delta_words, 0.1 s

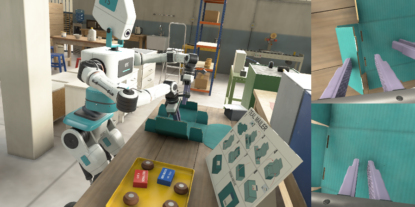R 181 558 1338, 31 91 29, -26 38 -89, 19. L 219 464 1466, -5 99 -15, -27 -16 -95, 51. Base. Camera 579, 3 32 95, 100 -9 0

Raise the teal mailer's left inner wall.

R left 1 down 16 tipleft 1 open 1 L left 7 up 5 near 29 tipnear 3 tipleft 1 close 1 B500500500
